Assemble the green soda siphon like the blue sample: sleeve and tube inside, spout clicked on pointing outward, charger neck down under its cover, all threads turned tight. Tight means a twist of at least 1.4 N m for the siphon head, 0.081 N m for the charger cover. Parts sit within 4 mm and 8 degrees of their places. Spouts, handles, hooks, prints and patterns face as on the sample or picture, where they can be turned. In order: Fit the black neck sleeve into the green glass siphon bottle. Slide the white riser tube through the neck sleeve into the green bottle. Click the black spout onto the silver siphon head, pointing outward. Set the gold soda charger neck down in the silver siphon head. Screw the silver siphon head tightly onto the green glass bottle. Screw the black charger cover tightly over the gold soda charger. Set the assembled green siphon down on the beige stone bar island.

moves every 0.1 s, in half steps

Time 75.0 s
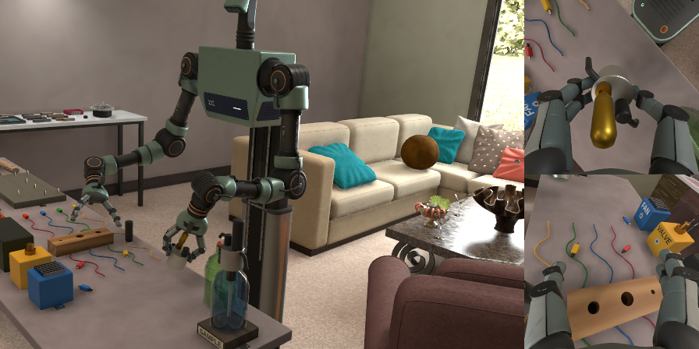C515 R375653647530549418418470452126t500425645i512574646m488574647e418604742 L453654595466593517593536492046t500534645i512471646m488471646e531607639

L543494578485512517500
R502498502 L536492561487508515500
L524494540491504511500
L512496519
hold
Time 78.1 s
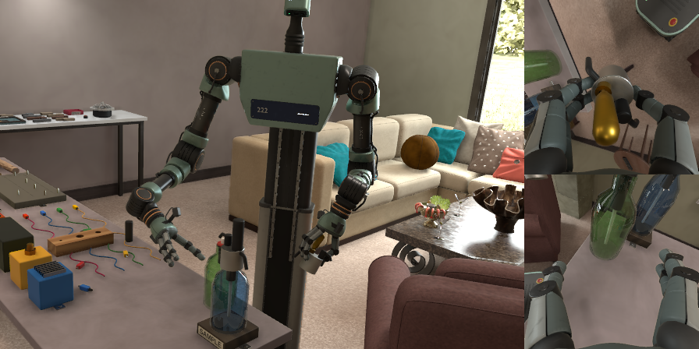C515 R458653584569549447456471415126t500425645i512574646m488574647e442604687 L550653598458589485583545532046t500534645i512471646m488471646e596605683

L496496502
hold
hold
R517514509501512488500
R531534515499524472500
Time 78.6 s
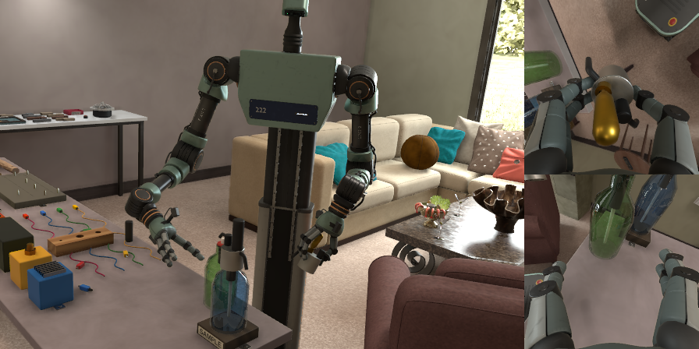C515 R458654584569547445452472416126t500425645i512574646m488574647e443604688 L549653598458590485584544532046t500534645i512471646m488471646e596605683

R544546520500534460500
R550550520502540454500
R545542512502538458500
R538532503503530466500
R526516496502518480500
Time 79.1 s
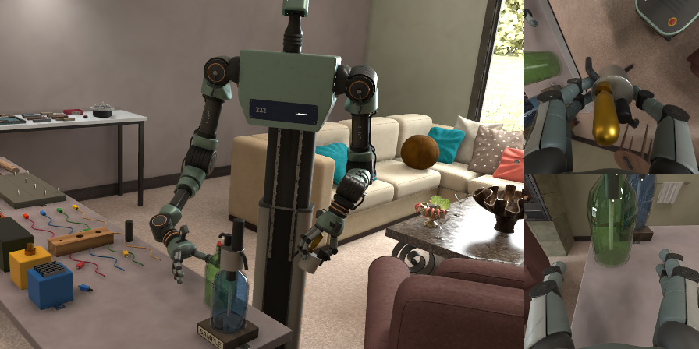C515 R469665587562523425423497436126t500425645i512574646m488574647e455607693 L549653598458590485584544532046t500534645i512471646m488471646e596605683

R514504495501506492500
R506500497500502498500
hold
hold
hold
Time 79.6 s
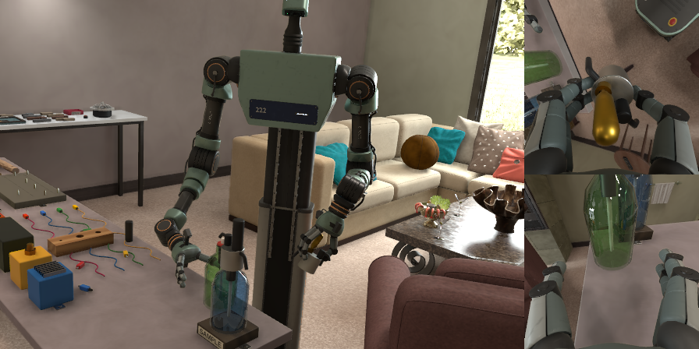C515 R471666586560521422421500439126t500425645i512574646m488574647e457607692 L549653598458590485584544532046t500534645i512471646m488471646e596605683

hold
hold
hold
R498498500
hold
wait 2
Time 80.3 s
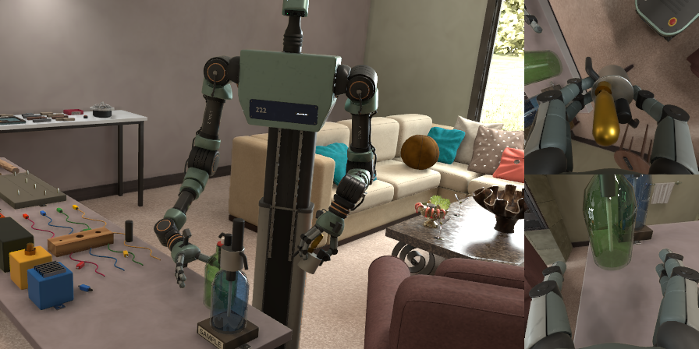C515 R471666586560521423421500439126t500425645i512574646m488574647e457607692 L549653598458590485584544532046t500534645i512471646m488471646e596605683

R509496491t500506500i500495500m500495500
R516496478
R525496466t500506500i500495500m500496500
R533498461500498500500t500502501i500499500m500501500
R536496459t500503502i500497501m500498501
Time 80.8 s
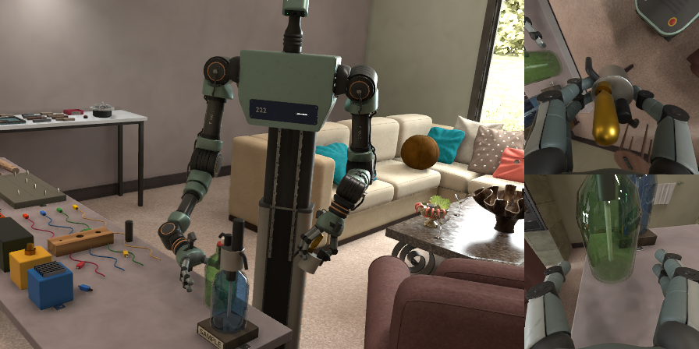C515 R476666578560521423421500438120t500431646i512568647m488569647e459607686 L549653598458590485584544532046t500534645i512471646m488471646e596605683

R536496459t500502500i500498500m500497500
R536496457t500502501i500497501m500498501
R534498457t500506501i500494501m500495501
R531498463t500499500i500500499m500501500
R525498470t500503500i500498500m500497500
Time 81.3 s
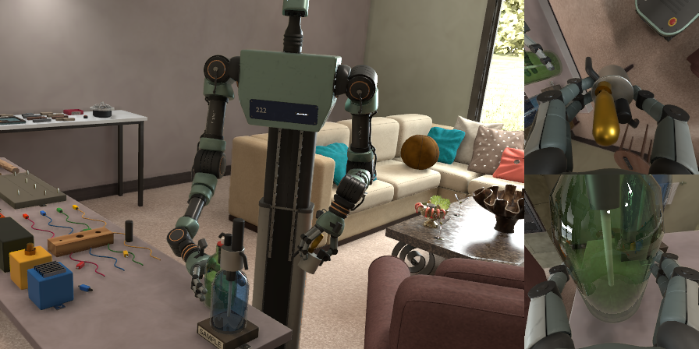C515 R485666566560521423421500438112t500435647i512564647m488565648e464606674 L549653598458590485584544532046t500534645i512471646m488471646e596605683

R518498480t500498499i500502499m500502499
R509498489t500504500i500497501m500498500
R504498496t500497499i500502500m500501499
Rm500501499
Ri500503499
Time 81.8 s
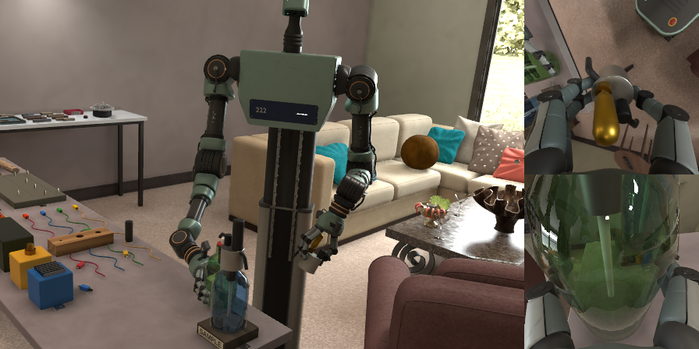C515 R487666564560521423421500438115t500434646i512565647m488566647e465605670 L549653598458590485584544532046t500534645i512471646m488471646e596605683

hold
Rt500505500i500497500m500497500
Ri500496500m500495500
Ri500496500
Rt500502500i500496500m500496500
Ri500496500m500496500
Rt500501500i500496500m500495500
Rt500502500i500496500m500495500
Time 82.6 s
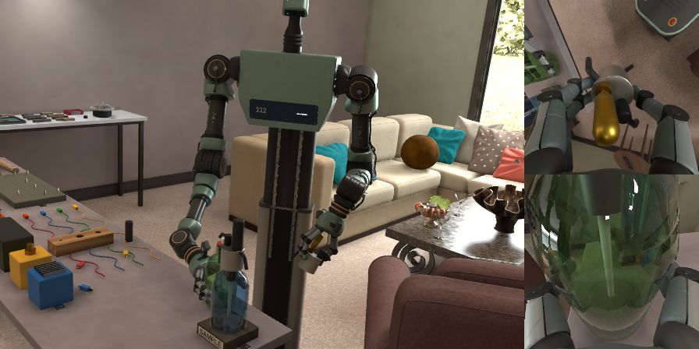C515 R487666564560521423421500438101t500439646i512558647m488557647e465605670 L549653598458590485584544532046t500534645i512471646m488471646e596605683

Rt500503500i500496500m500495500
Rt500503500i500496500m500495500
Rt500503499i500496500m500495500
Rt500503499i500495500m500495500
Rt500503500i500495500m500495500
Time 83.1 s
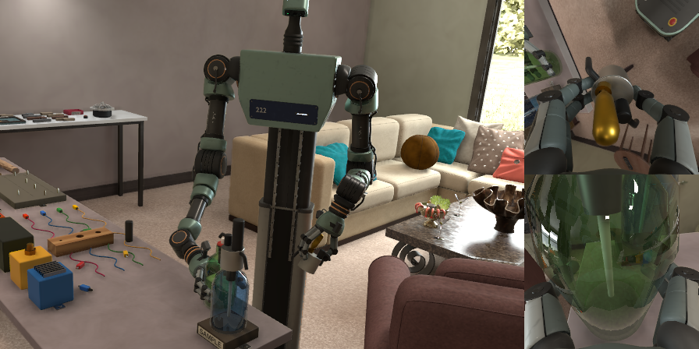C515 R487666564560521423421500438089t500444645i512552647m488550647e465605670 L549653598458590485584544532046t500534645i512471646m488471646e596605683

Rt500504500i500495500m500495500
Rt500504500i500495500m500495500
Rt500504500i500495500m500495500
Rt500504500i500495500m500495500
Rt500499500i500495500m500495500
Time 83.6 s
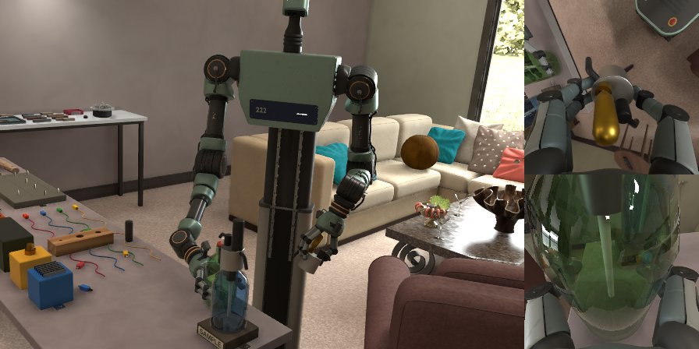C515 R487666564560521423421500438079t500448645i512545647m488544647e465605670 L549653598458590485584544532046t500534645i512471646m488471646e596605683

Ri500495500m500499500
Ri500495500
Ri500495500
Ri500495500
Rt500503500i500499500
Rt500518500i500491499m500490500
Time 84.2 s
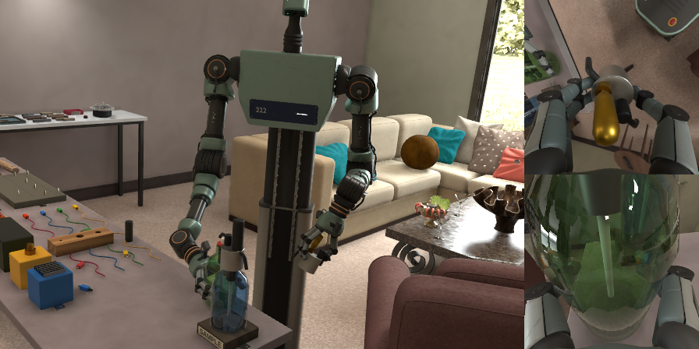C515 R487666564560521423421500438077t500447645i512539647m488543647e465605670 L549653598458590485584544532046t500534645i512471646m488471646e596605683

Rt500532496i500481496m500479497
Rt500540492i500471493m500471494
Rt500534493i500470493m500470494
Rm500469494
Rt500530495i500470493
Lm500528490
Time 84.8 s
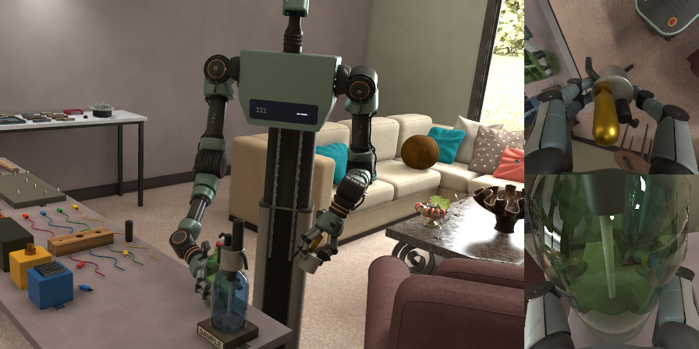C515 R487666564560521423421500438066t500457644i512539646m488542646e465605670 L549653598458590485584544532046t500534645i512471646m488471646e596605683

R500496502 L498494498500498500500
R500490502 L495480484502484504500
R500480502 L489464465507468509500
R496462498498498502500 L483446447511452515500
R492448497497496508500 L478432436516440521500
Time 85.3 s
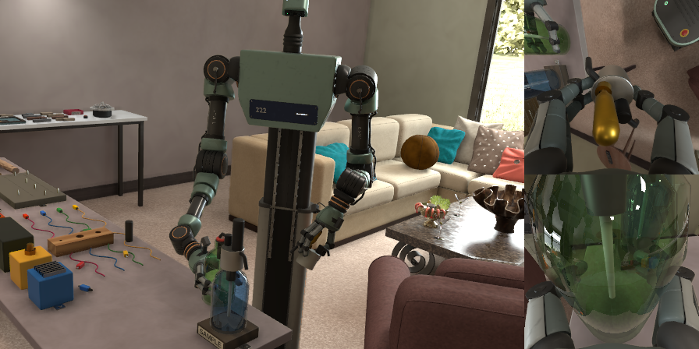C515 R487661563561521423422499438066t500457644i512539646m488542646e466606673 L546644588456587479568548556046t500534645i512471646m488471646e594606678

R481432494494494519500 L475424428522432524500
R473418488491490531500 L473418422527426528500
R462412481490488541500 L473414420531424531500
R456414478488490545500 L475414422537424533500
R460428481489492539500 L477414424543424532500
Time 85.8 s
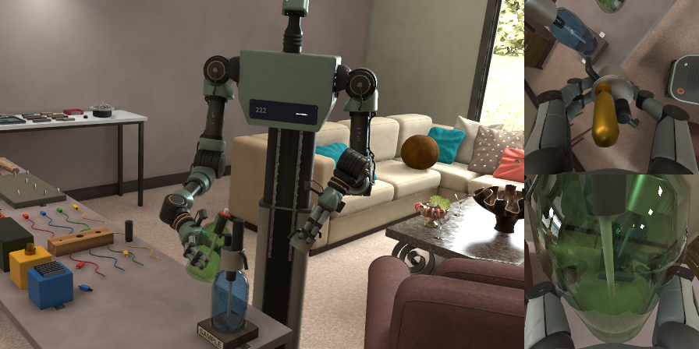C515 R478641559558534426433469433066t500457644i512539646m488542646e463607678 L539623567450582472503534594046t500534645i512471646m488471646e589608656

R469442485491496533500 L477410424547422534500
R481464494494498519500 L475410422551420536500
L475410422557422535500
L473412426561424533500
L469412426565424530500
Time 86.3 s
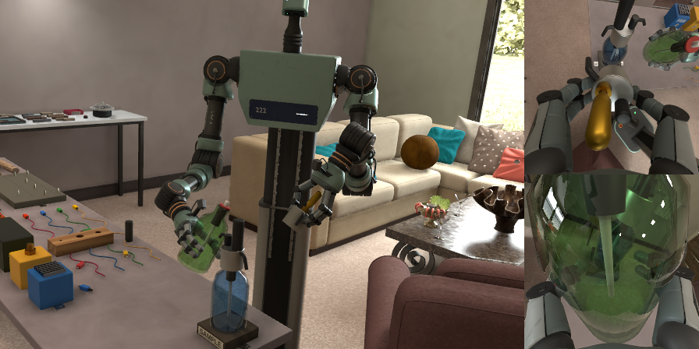C515 R474636557555538426438460433066t500457644i512539646m488542646e462606678 L531600546445580477437477574046t500534645i512471646m488471646e582599627

L459410429571422530500
L454412434575422527500
L443416443576426521500
L433418452578428517500
R500496504502500502500 L425426467575434509500
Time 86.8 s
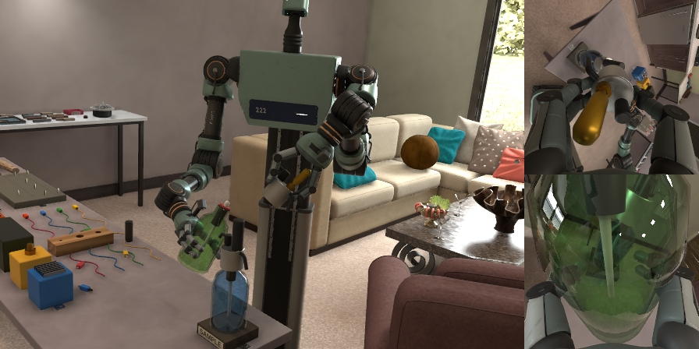C515 R474636557555538426438460433066t500457644i512539646m488542646e462606678 L516579530439579495422439488046t500534645i512471646m488471646e569576602

L422434479571440506500
L431450490556452501500
L448464499542464498500
L472480503524480498500
L494490505
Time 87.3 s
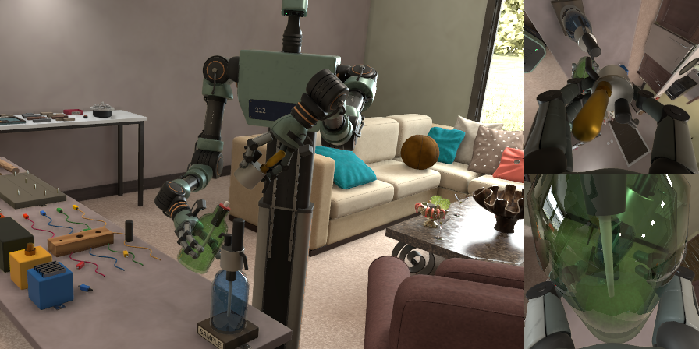C515 R474636557555539426438460433066t500457644i512539646m488542646e462606678 L502569527439579507433454442046t500534645i512471646m488471646e559556593

hold
hold
hold
hold
B500499498
B498496491
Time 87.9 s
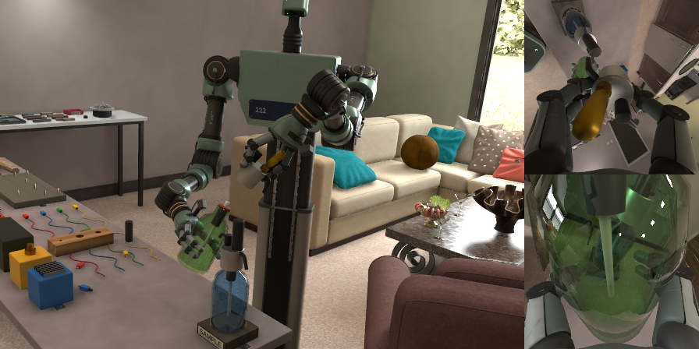C515 R474636557555539426438460433066t500457644i512539646m488542646e462606678 L502569527439579507433453442046t500534645i512471646m488471646e559556593

B496491482
L497496508500500500500 B494487472
B492482462
B489479453
B488476447
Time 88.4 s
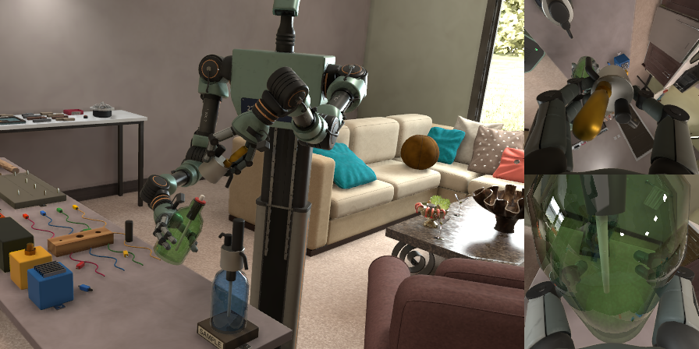C515 R452636570546539420430460440066t500457644i512539646m488542646e454607692 L476570537440579514427453450046t500534645i512471646m488471646e540556596

B486473440
B484469432
B483468428
B482466423
R499494506 B482465422
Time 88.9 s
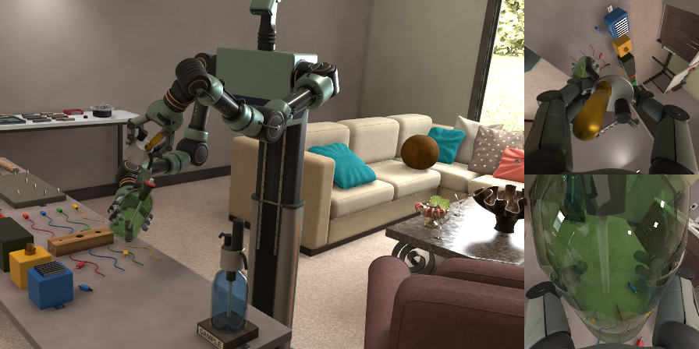C515 R414636602527539412419460458066t500457644i512539646m488542646e442607725 L430570565445579527417454468046t500534645i512471646m488471646e502556610

B481464419
B481464419
B480463417
B481465421
B482466423
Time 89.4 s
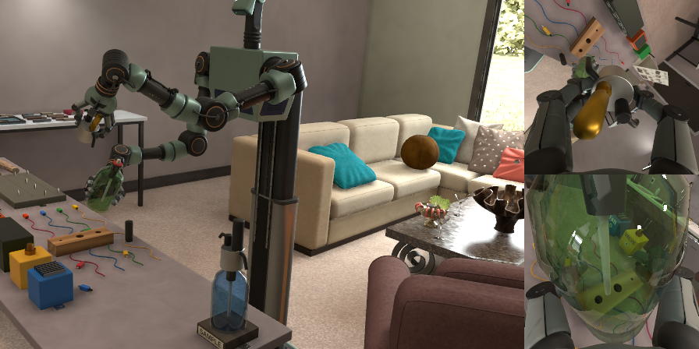C515 R373636663497539408409460486066t500457644i512539646m488542646e439606765 L376569623457579544411454497046t500534645i512471646m488471646e462556638

B483468427
B484470432
B486472438
B488475445
B490480454
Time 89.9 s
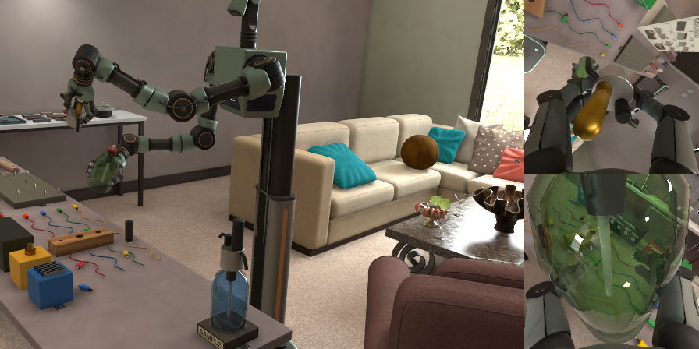C515 R357636715474539411409460509066t500457644i512539646m488542646e446606798 L350569675469579552413454518046t500534645i512471646m488471646e437556669

B492483462
B494487472
B496491481
B498496491
hold
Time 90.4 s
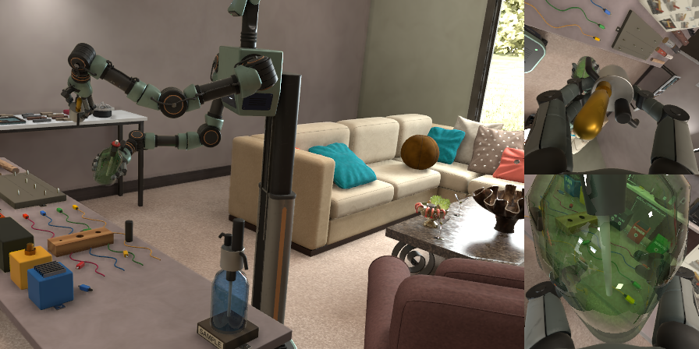C515 R355636736466539414410460518066t500457644i512539646m488542646e451606809 L344569697474579555415454526046t500534645i512471646m488471646e430556682

hold
hold
Lt500467489i500529490m500529490
hold
hold
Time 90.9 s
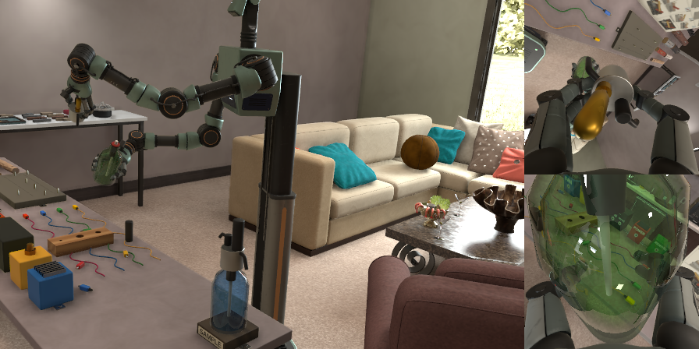C515 R355636735466539414410460518066t500457644i512539646m488542646e451606809 L344569696474579555415453526046t500534645i512471646m488471646e430556682

hold
L504496500
hold
hold
R493488495506498497500 L509504507509496493500
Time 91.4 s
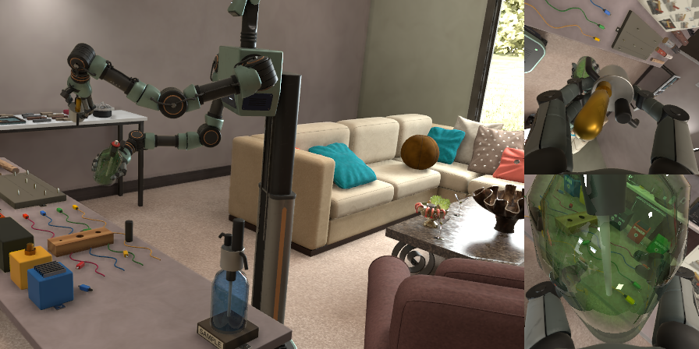C515 R355636735466539414410460518066t500457644i512539646m488542646e451606809 L344569696474579555415454526046t500534645i512471646m488471646e430556682

R479476486511496493500 L512516517521490484500
R461462473519496488500 L512522521528486479500
R449454464525500484500 L512522519528484477500
R440446461527508486500 L511516513520488482500
R440446461525514488500 L509504507509496493500
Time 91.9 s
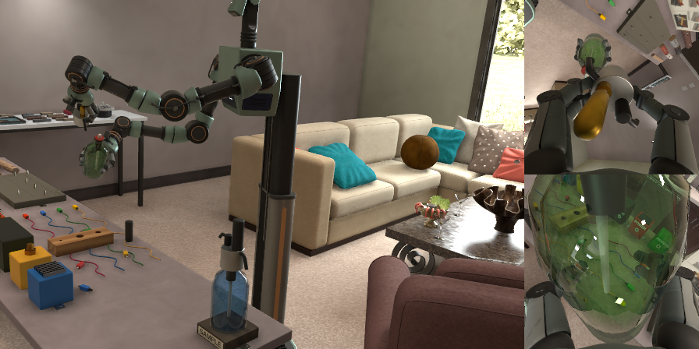C515 R345629729472554421406467511066t500457644i512539646m488542646e436601799 L346574701479571568407464509046t500534645i512471646m488471646e431558681

R453452468518518494500
R464456477512518499500
R481474490508514501500 L506494503500500500500
R494484499
hold
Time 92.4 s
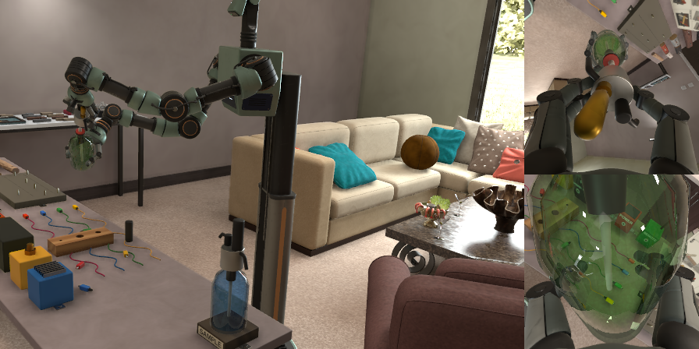C515 R334621723464564433407469520066t500457644i512539646m488542646e430595789 L346575701480569569406466507046t500534645i512471646m488471646e431558681

R502494502
hold
hold
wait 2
L506496501
R506494501 L508496503
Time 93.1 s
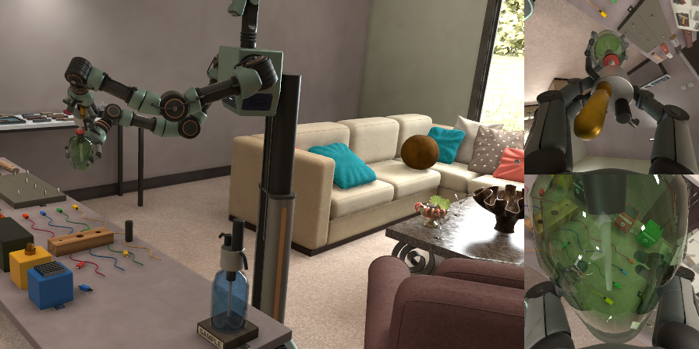C515 R334621723464564432407468520066t500457644i512539646m488542646e430595789 L346575701480569569406466507046t500534645i512471646m488471646e431558681

hold
R506494501
hold
hold
L502502498
L499510492
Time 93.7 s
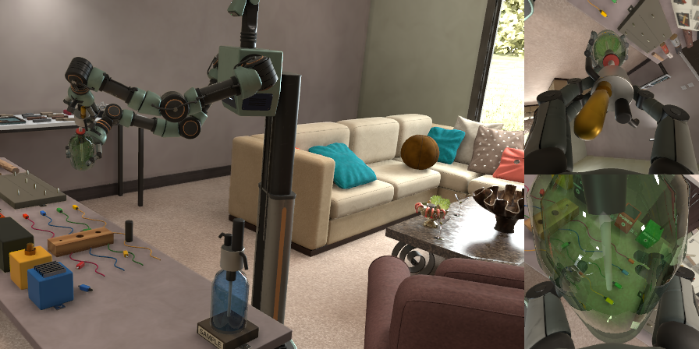C515 R334621723464564432407468520066t500457644i512539646m488542646e430595789 L346575701480569569406466507046t500534645i512471646m488471646e432559681

L499518490
L497524492
L496526502
L499524510
L499522514
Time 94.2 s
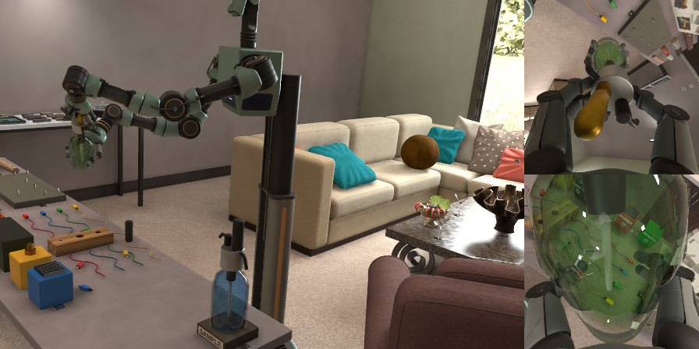C515 R334621723464564433407468520066t500457644i512539646m488542646e430595789 L344582700480569569406466507046t500534645i512471646m488471646e432558680

L501518516
L501510516
L503504514498500500500
L503498510
L503494510496500498500
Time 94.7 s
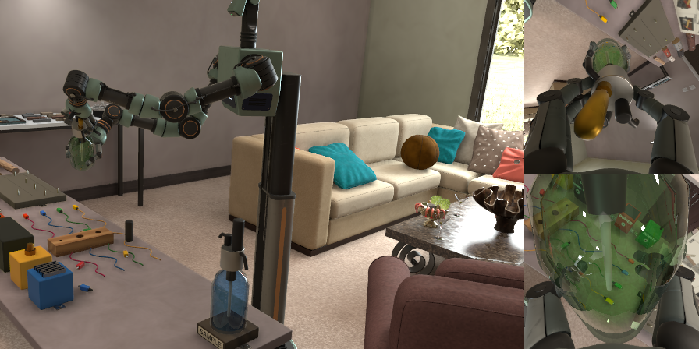C515 R334621723464564432407468520066t500457644i512539646m488542646e430595789 L343585703480570569406466508046t500534645i512471646m488471646e431559683

L503492510490500497500
L503492512486500495500
L503492512482500496500
L503492510480500496500
L503496510484500495500
